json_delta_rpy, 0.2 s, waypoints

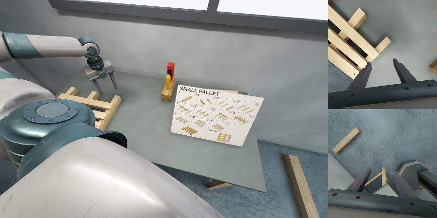R 423 -542 278, 0 0 -100, -91 41 0, 76. L 338 622 187, 0 0 -100, 97 -23 0, 73. Base. Head 37 54. Camera 111 45 730, 47 36 -81, 61 -80 0

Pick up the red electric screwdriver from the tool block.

{"left": {"position": {"x": 62.6, "y": -29.7, "z": 20.1}, "rotation": {"roll": 0.3, "pitch": -0.3, "yaw": -9.0}}, "base": {"forward": -0.1, "left": -0.1, "turn_left": 0.0}}
